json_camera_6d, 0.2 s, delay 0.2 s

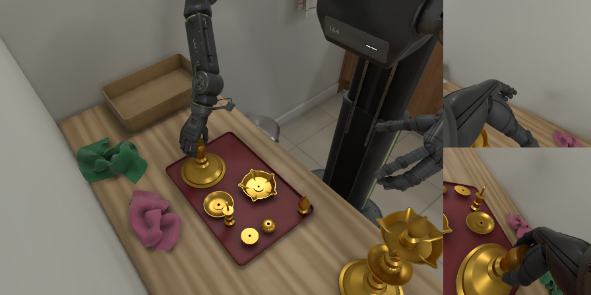R -68 4 996, 8 65 75, -55 66 -52, 46, tips 13 10 105, 18 68 105, 3 68 106, -11 68 102, -23 68 92. L 248 4 502, -73 24 64, 27 -76 59, 81, tips 13 10 103, 18 -89 104, 3 -89 105, -11 -90 102, -24 -88 86. Base. Camera 1696, -8 -66 -75
{"right": {"position": [-0.068, 0.004, 0.996], "rotation": [0.835, 0.370, -0.408, -0.545, 0.661, -0.516], "gripper": 0.046, "thumb": [0.013, 0.010, 0.105], "index": [0.018, 0.068, 0.105], "middle": [0.003, 0.068, 0.106], "ring": [-0.011, 0.068, 0.102], "little": [-0.023, 0.068, 0.092]}, "left": {"position": [0.248, 0.004, 0.502], "rotation": [-0.632, -0.605, -0.485, 0.272, -0.759, 0.592], "gripper": 0.081, "thumb": [0.013, 0.010, 0.103], "index": [0.018, -0.089, 0.104], "middle": [0.003, -0.089, 0.105], "ring": [-0.011, -0.090, 0.102], "little": [-0.024, -0.088, 0.086]}, "base": [0.000, 0.000, 0.000]}

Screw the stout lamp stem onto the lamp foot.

{"right": {"position": [-0.068, 0.002, 0.996], "rotation": [0.974, 0.113, -0.198, -0.215, 0.740, -0.638], "gripper": 0.046, "thumb": [0.012, 0.010, 0.105], "index": [0.018, 0.068, 0.105], "middle": [0.003, 0.068, 0.106], "ring": [-0.011, 0.069, 0.102], "little": [-0.023, 0.070, 0.092]}, "left": {"position": [0.248, 0.005, 0.501], "rotation": [-0.631, -0.605, -0.485, 0.271, -0.759, 0.592], "gripper": 0.081, "thumb": [0.013, 0.010, 0.103], "index": [0.018, -0.089, 0.104], "middle": [0.003, -0.089, 0.105], "ring": [-0.011, -0.090, 0.102], "little": [-0.024, -0.088, 0.086]}, "base": [0.000, 0.000, 0.000]}
